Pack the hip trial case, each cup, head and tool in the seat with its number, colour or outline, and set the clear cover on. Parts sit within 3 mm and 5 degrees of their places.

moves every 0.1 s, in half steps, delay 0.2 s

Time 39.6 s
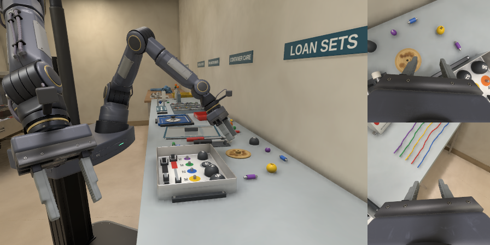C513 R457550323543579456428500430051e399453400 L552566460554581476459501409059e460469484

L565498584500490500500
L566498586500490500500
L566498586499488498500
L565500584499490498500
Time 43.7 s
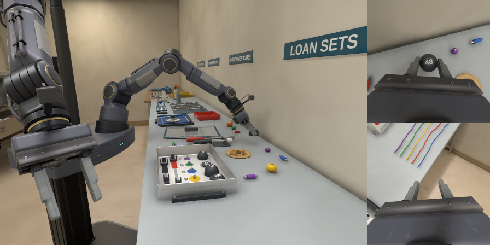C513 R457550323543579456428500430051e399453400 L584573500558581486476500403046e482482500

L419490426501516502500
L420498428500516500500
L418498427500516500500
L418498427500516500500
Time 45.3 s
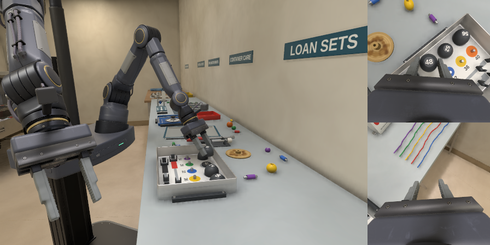C513 R457550323543579456428500430051e399453400 L521580443547581465439500421046e467467496

hold
L499500503
hold
hold
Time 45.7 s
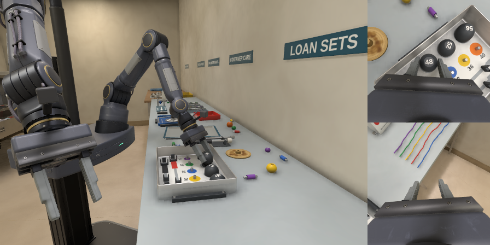C513 R457550323543579456428500430051e399453400 L521584443546581464439500421046e470469497

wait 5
L499504503
L497510503
L497512503
L499512503
L499512503
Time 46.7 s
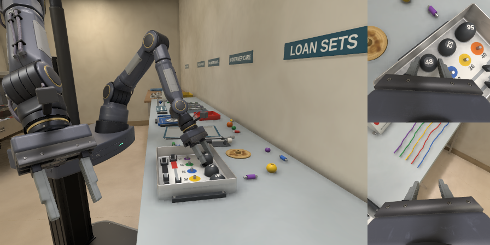C513 R457550323543579456428500430051e399453400 L521585443546581465439500421046e472471498

L498512501
hold
L499502503
L499500503
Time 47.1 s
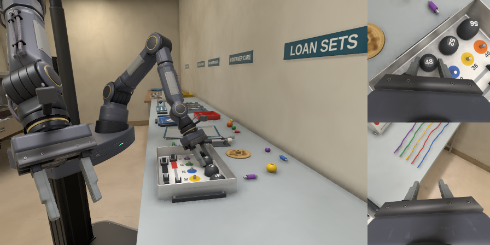C513 R457550323543579456428500430051e399453400 L521588443546581464439500421046e474473499

hold
L499500503500500500510
L499500503500500500509
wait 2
L499494503
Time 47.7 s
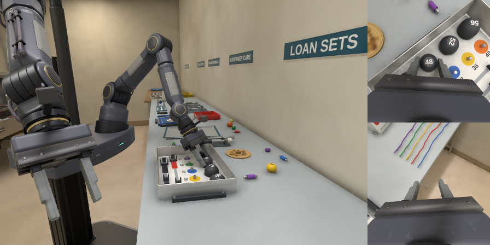C513 R457550323543579456428500430051e399453400 L521588443546581464439500421055e474473499

L498472501
L499448503
L503426514
L511416532
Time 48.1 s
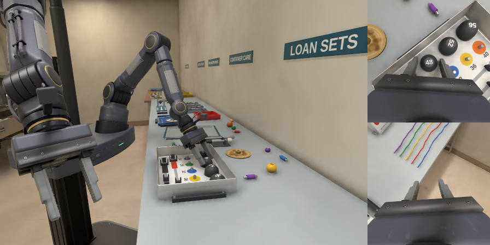C513 R457550323543579456428500430051e399453400 L521583443546581464439500421055e469468498

L522428560500492500500
L531448584500482500500
L537472599500478500500
L540488607500478500500
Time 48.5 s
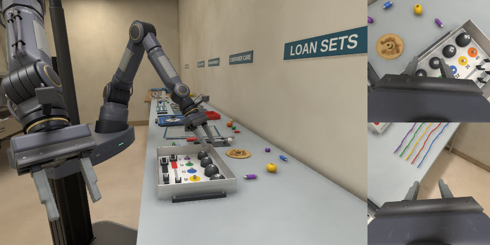C513 R457550323543579456428500430051e399453400 L526568455549581467444500417055e455458498

L540498607500478500500
L537500606501480497500
L537500606501480497500
L539498609500480500500
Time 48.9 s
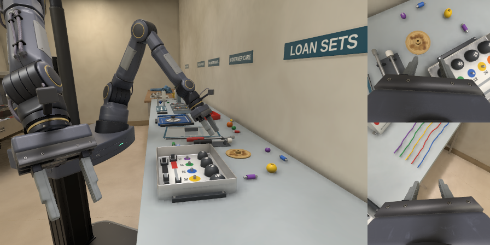C513 R457550323543579456428500430051e399453400 L534566478554581476458500409055e459456510

L538498603500482500500
L537500606500480500500e517506538
L537500606500480500500e518508534
L537498604500480500500e517510526
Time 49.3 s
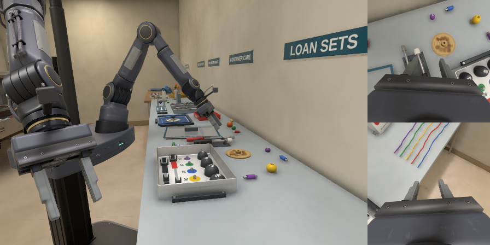C513 R457550323543579456428500430051e399453400 L544566504557581485474500403055e462457520

L537498606500480500500e519512521
L537498606500480500500e522516517
L537498604500480500500e522518513
L537498606500480500500e525522509
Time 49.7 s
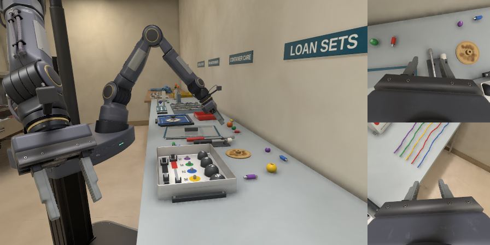C513 R457550323543579456428500430051e399453400 L552566524558581492487500401055e466460525

L537498606501480497500e529526508
L537500604501480497500e532528509
L535498606500480500500
L534498603500482500500
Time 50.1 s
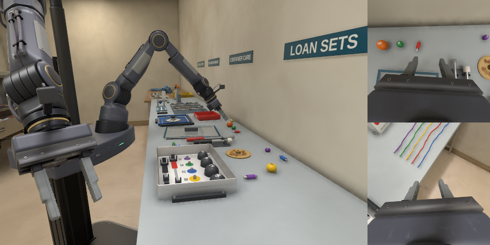C513 R457550323543579456428500430051e399453400 L561566551559581503505500400055e472465528

L537498604500482500500
L537500606500478500500
L536506602501476497500
L533516599501476497500
